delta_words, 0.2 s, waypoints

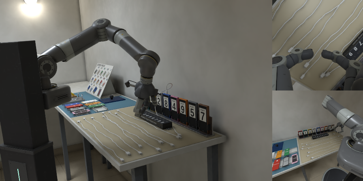R -3 402 1425, -19 95 24, 41 -15 90, 18, tips 0 -22 158, 30 124 157, 0 19 160, -30 122 159. Base. Camera 537, -1 19 98, 100 7 0

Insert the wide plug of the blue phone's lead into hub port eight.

R down 7 near 9 tipnear 4 ccw 14 tipright 2 close 1t500500500i500500500m500500500r500504496 B500500500
